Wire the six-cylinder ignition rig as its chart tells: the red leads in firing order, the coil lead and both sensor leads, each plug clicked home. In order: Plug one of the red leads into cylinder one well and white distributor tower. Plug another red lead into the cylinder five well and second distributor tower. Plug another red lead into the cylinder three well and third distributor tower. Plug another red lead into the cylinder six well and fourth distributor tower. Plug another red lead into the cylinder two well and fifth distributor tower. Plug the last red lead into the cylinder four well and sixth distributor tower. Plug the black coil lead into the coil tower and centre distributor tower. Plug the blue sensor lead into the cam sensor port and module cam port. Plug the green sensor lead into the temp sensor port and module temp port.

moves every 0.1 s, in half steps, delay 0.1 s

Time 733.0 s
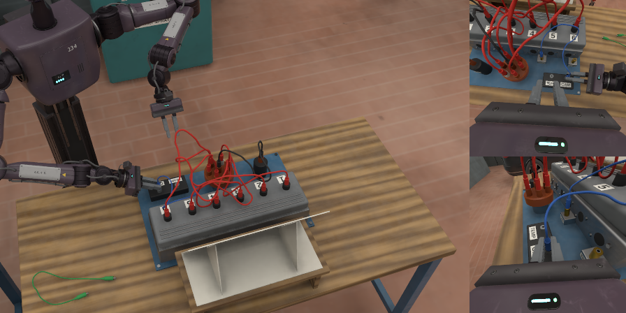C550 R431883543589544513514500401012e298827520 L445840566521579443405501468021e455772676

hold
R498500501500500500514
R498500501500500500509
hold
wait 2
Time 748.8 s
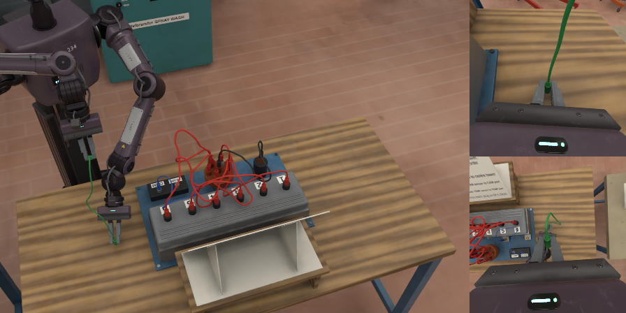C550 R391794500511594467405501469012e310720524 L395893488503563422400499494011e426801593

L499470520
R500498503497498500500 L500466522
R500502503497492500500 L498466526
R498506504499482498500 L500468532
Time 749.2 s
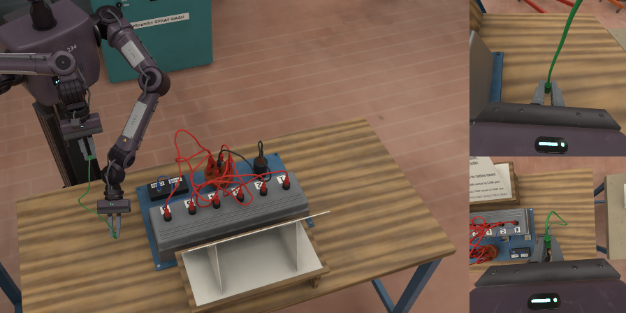C550 R391794500512594467406500467012e309720524 L395886492503563422400498494011e432796595

R498514504499468498500 L503468547500502500500
R497520502498454497500 L509468565502504499500
R495526503497442495500 L515470587504504499500
R495528503494434495500 L517472605506506498500e555452554
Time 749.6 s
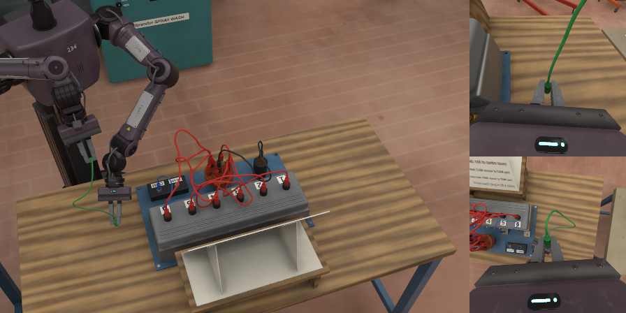C550 R391799500524593471422501438012e299724519 L397879506502564423400499496011e442788603

R495530506494432495500e444550466 L521472617506508498500e560466575
R496532508495432493500 L523472620506506501500e562490603
R502542510494438492500 L528474620506506501500e557504624
R511554512495448489500e474560467 L535472617504508499500e547504638
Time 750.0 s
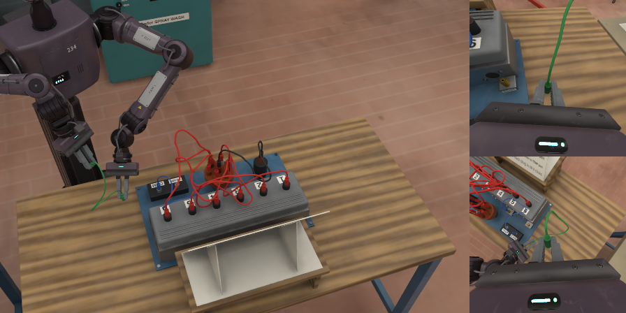C550 R390805501539590483457501410012e287734513 L401874528499567426400499501011e455784625

R521574520495460486500e488568465 L546474612502510499500e532502654
R529592524495470482500e500564468 L556474605502510499500e516502667
R539604529495480479500e509572467 L567474599503510500500e497486666
R545610532497486475500 L575474597500510500500e478482664
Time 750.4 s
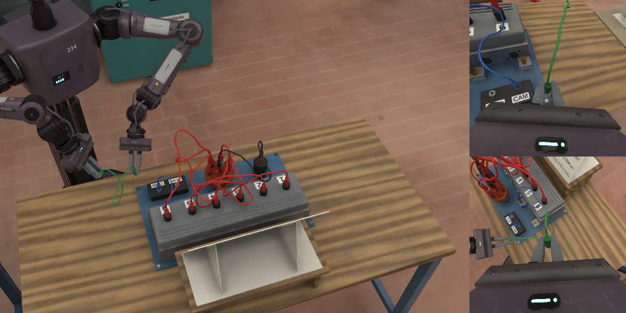C550 R397826506554584492486500401012e286749505 L414867555494569428400500508012e459783660

R546614531497488475500 L581478592500512500500
R546610531496490473500 L585480587500512500500
R553600531497492471500e541584479 L577484575500512500500
R561586528498492470500e537598484 L567488561500510500500
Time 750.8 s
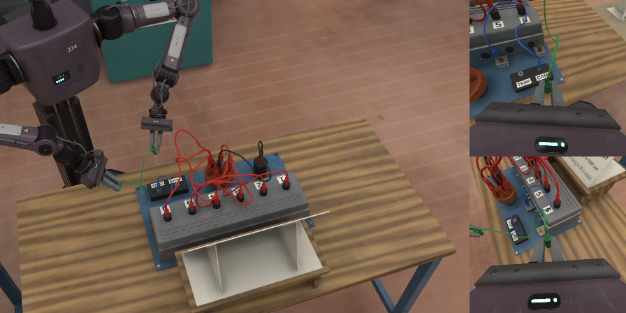C550 R406848512568573495493500400012e294766500 L430862571489568428401500516012e449779690

R569572525498494470500e546598492 L551494542503508500500e482496527
R571560521498498470500 L531496527e485500520
R564554519499500474500 L515496514500502500500
R550552516500500478500
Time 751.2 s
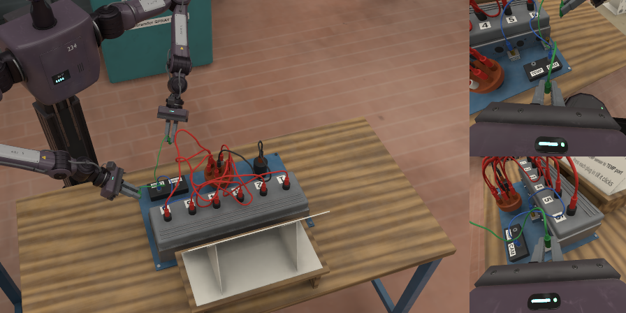C550 R421864516582557497496500400012e304784499 L439861580485569429402500520012e444778696

R532546511500500486500 L498498501
R519542506
R510532503500500497500
R504520502
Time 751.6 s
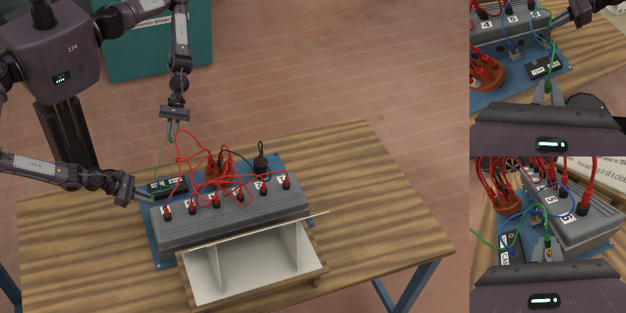C550 R428875518586550496496499400012e311793502 L440861580485569429402500521012e444778696

R500508500
hold
hold
hold
hold
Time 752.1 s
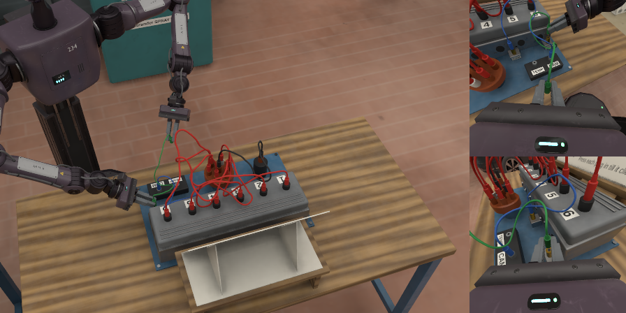C550 R429876518587550497496500400012e312794502 L440861580485569429402500521012e444778696

hold
L497498500
R497498500 L496498498
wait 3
R497504500
R497508500
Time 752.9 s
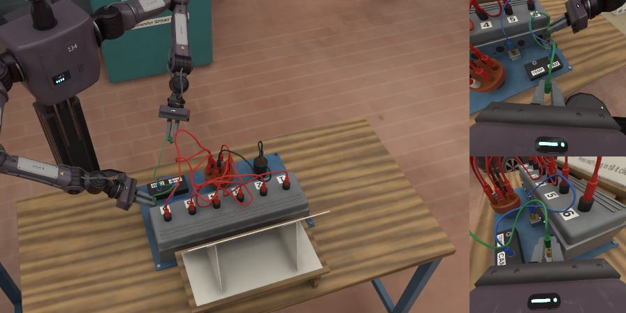C550 R429876518587550497496500400012e312794502 L440861579485569429402500521012e444778696

R496512501
R496510501
hold
R498500501
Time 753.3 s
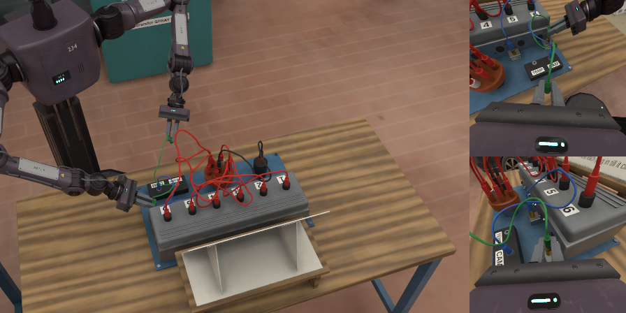C550 R428879518587550497496500400012e312795502 L440861579485569429402500521012e444778696

hold
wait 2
R497500500501500502500
R496504501
R496510501
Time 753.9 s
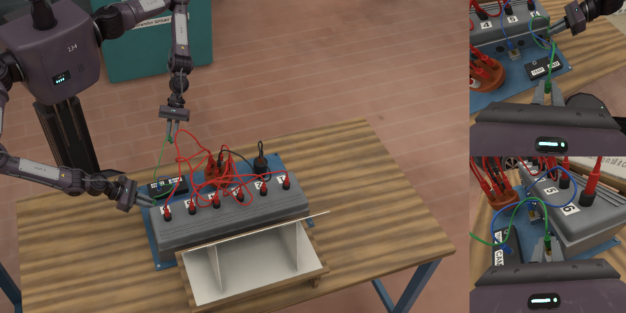C550 R428879518586550497496500400012e312795502 L440861580485569429402500521012e444778696

R497518500
R497522500
R497524500e513510505
R497528500e513510505
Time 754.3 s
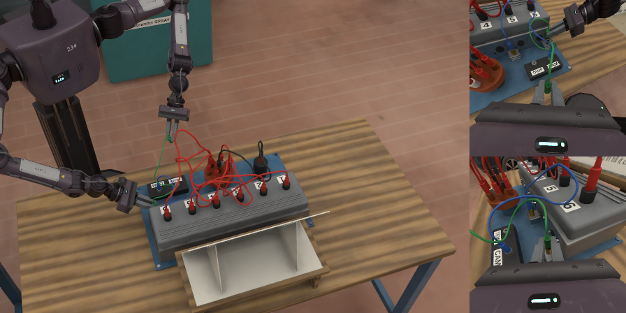C550 R428881518587549497496500400012e313797503 L439861580485569429402500521012e445778696

Re510506503
hold
R497516500
R497508500
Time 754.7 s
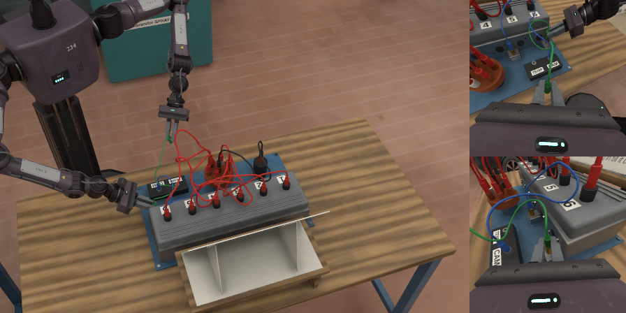C550 R428881518587549497496500400012e314797503 L439861580485569429402500521012e445778696

R497502500
R497498500
R497496500
hold
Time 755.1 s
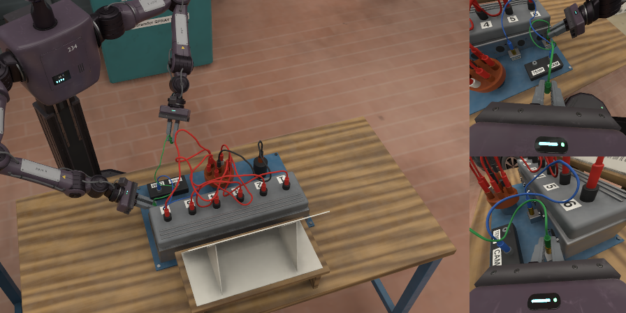C550 R428881518586551497496500400012e313796503 L440861580485569429402500521012e444778696

R497500500
R497502500
R497504500
hold
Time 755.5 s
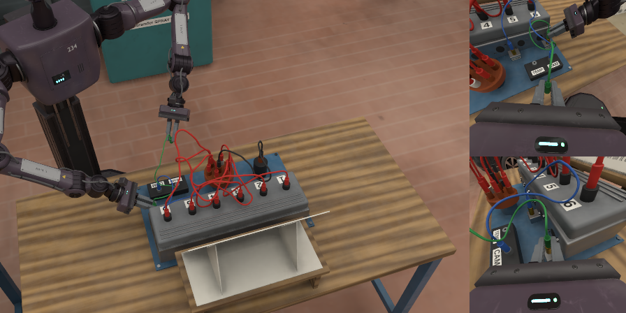C550 R428881518586550497496500400012e313796503 L440861580485569429402500521012e444778696

hold
R497500500500500500500
hold
hold
hold
R497498500
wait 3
R497498500500500500514 L501504492502498499500
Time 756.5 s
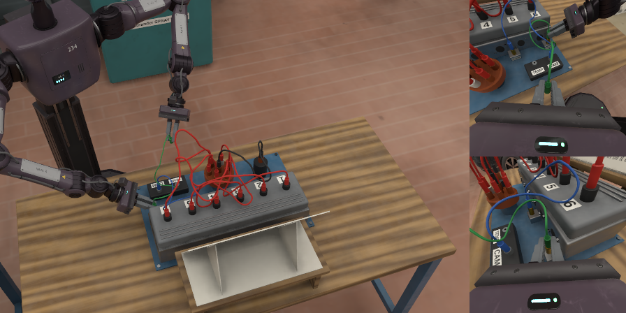C550 R428881518586550497496500400012e313796503 L440861580485569429402500521012e444778696

R497498500500500500509 L505510482506498498500
L509516471515494497500
R496498501 L512518465519488496500
R491496501 L511514460517480496500e533504435
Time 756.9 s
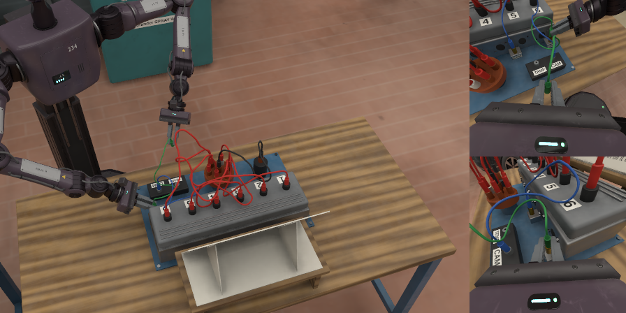C550 R428881518586550497496500400023e313796503 L442865574489575435401499516012e451777686

R484492501 L509508460509474496500e527506444
R472476502 L504500463493474497500
R463462504 L504492463479476498500
R459452504 L500494466470480499500
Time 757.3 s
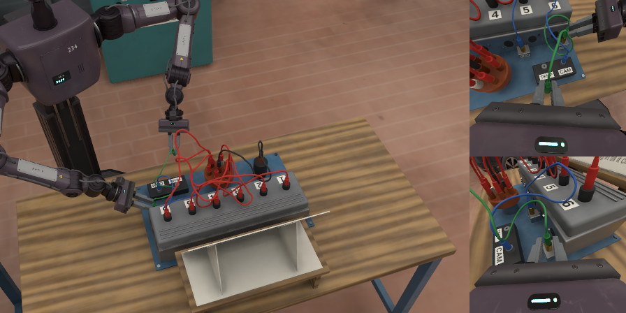C550 R424878518586550497496500400021e307793501 L444866566501575434400501499012e454779679

R461450503 L500498466464484498500
R468456500 L502510472469488497500
R478468500 L502522479479492498500
R491482501 L502534486487496499500
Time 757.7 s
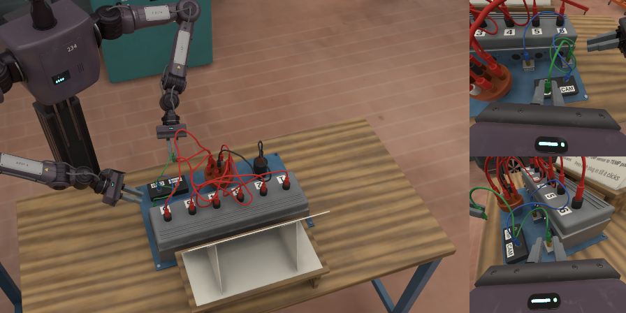C550 R417868518586550497496500400021e298787500 L444867559510559420401500488012e455785676

L500542490494498499500
R498500501 L501536487
L500528483499500498500
L502516474
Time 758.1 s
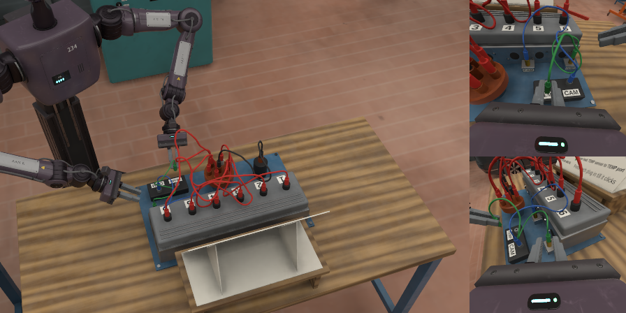C550 R416867518586550497496500400021e298787500 L445876555511555418401500486012e456790669

L503508469
L503504469
L501502473
L500500483e504500475
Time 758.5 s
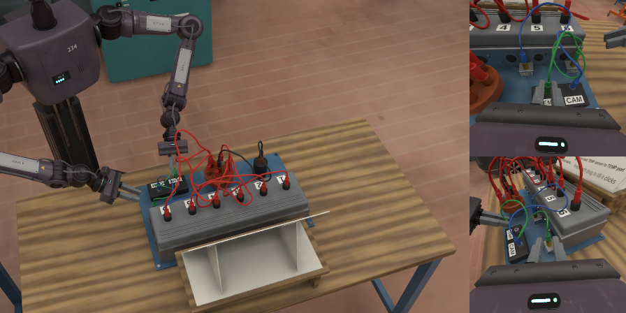C550 R416867518586550497496500400021e298787500 L446877548512555417401500486012e457792663

L500500490
hold
hold
hold
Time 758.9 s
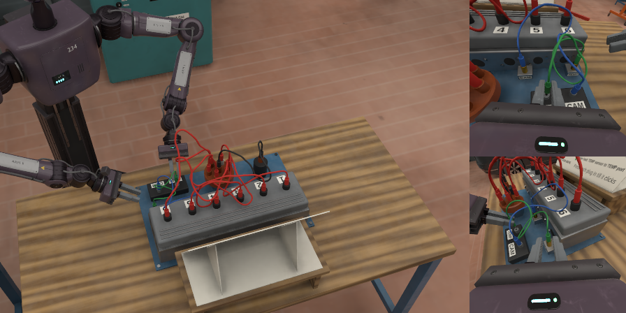C550 R416867518586550497496500400021e298787500 L446878546512555418401500486012e458792661

R498498501
hold
hold
L500498503
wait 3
L498504501
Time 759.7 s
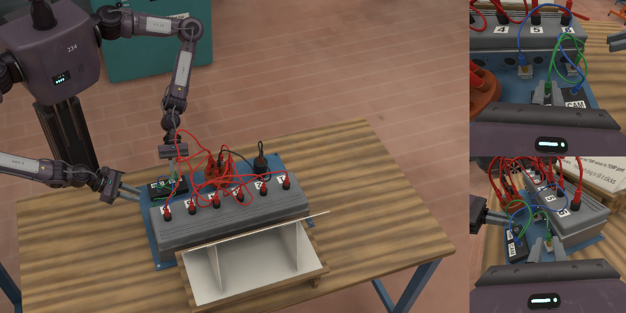C550 R416867518586550497496500400021e298787500 L446878546512555418401500486012e457792661

L497508500
L497514500498500501500
L498518501
L500522503
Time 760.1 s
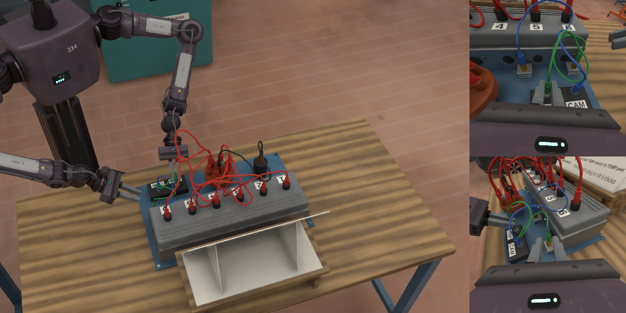C550 R416867518586550497496500400021e298787500 L446881546511555417401500486012e457794660

L497522502
L497524502
L497526502
L497522502
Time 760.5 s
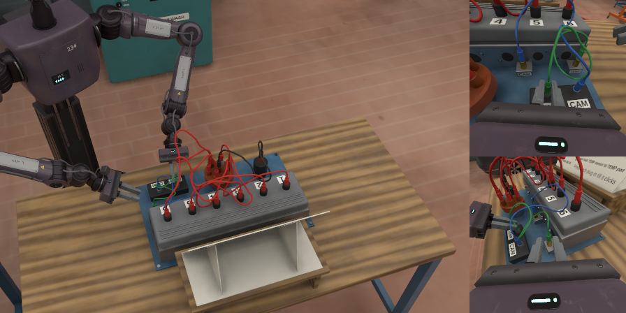C550 R416867519586550497496500400021e298787500 L446883546512553416401500486012e457795658

hold
L497514502
L497508502
L497502502
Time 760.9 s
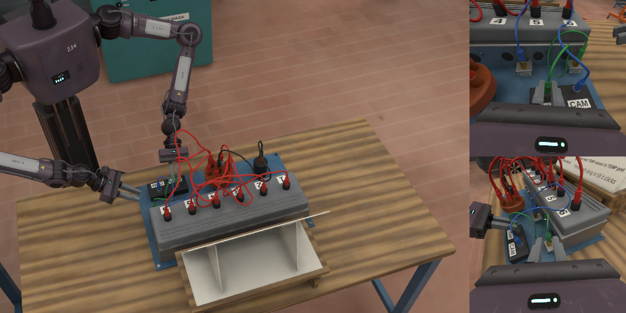C550 R416867518586550497496500400021e298787500 L446883546512554417401500486012e457795659

L497496502
hold
hold
L497498502
L497502502
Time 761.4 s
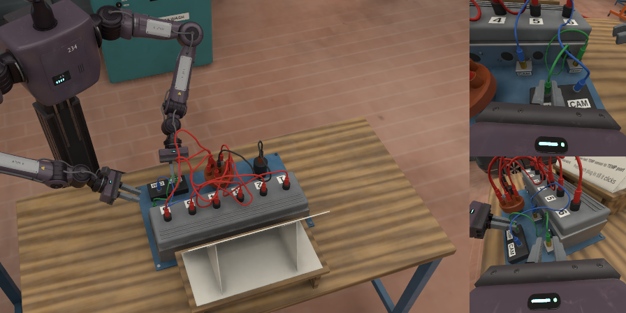C550 R416867518586550497496500400021e298787500 L446883546511555417401500486012e457795659

hold
hold
R484492501 L497502502503500500514
R464482501e456498504 L497502502503500500509
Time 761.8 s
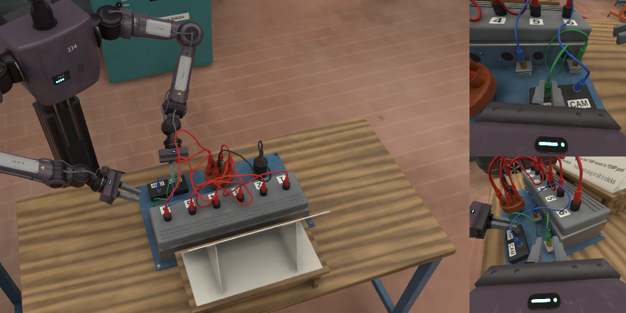C550 R415866518586550497496500400021e296786500 L446883546512555417401500486012e457795659

R434466500e424488509
R412456500e402476517 L497500502500500500500
R405450500e385478531 L497492507
R408452501e384484544 L498486514
